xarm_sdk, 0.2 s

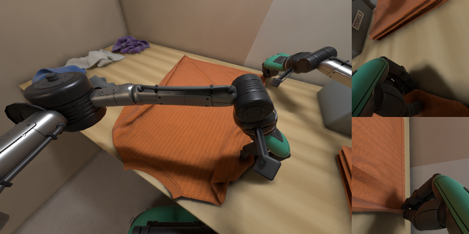R 730 -451 25, 39 -45 -80, 87 48 15, 0, tips 14 43 124, 22 52 126, 5 44 124, -13 47 121, -27 49 109. L 327 -214 17, 2 3 -100, 20 98 3, 24, tips 15 -26 125, 21 -65 126, 4 -64 126, -12 -66 122, -28 -68 109. Base. Head 0 34. Camera 213 0 346, 62 0 -78, 0 -100 0
right.set_servo_cartesian([730.3, -450.6, 24.6, 169.7, 35.2, 112.8])
right.set_gripper_position(0)
right.move_thumb(14.4, 42.8, 123.8)
right.move_index(22.4, 52.0, 126.2)
right.move_middle(5.0, 43.7, 123.5)
right.move_ring(-12.7, 46.6, 121.2)
right.move_little(-27.2, 49.0, 109.4)
left.set_servo_cartesian([327.3, -213.7, 17.2, 178.2, 0.9, 168.5])
left.set_gripper_position(209)
left.move_thumb(14.5, -26.1, 125.0)
left.move_index(20.8, -64.8, 125.6)
left.move_middle(3.9, -64.5, 125.7)
left.move_ring(-12.1, -66.2, 121.6)
left.move_little(-27.9, -68.4, 109.2)
base.move(0.0, 0.0, 0.0)
head.move(0.0, 34.5)

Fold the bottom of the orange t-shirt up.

right.set_servo_cartesian([730.6, -450.9, 24.3, 169.7, 35.2, 112.8])
right.move_thumb(21.3, 83.1, 98.0)
right.move_index(17.9, 24.9, 111.7)
right.move_middle(5.1, 35.8, 118.5)
right.move_ring(-12.7, 46.4, 121.1)
right.move_little(-27.6, 49.4, 109.4)
left.set_servo_cartesian([327.6, -211.9, 15.7, 178.3, 0.8, 168.5])
left.set_gripper_position(105)
left.move_thumb(14.7, -32.6, 124.9)
left.move_index(20.8, -58.8, 125.6)
left.move_middle(3.8, -58.3, 125.7)
left.move_ring(-12.1, -61.1, 121.6)
left.move_little(-27.9, -63.3, 109.2)
base.move(0.0, -0.2, 0.0)
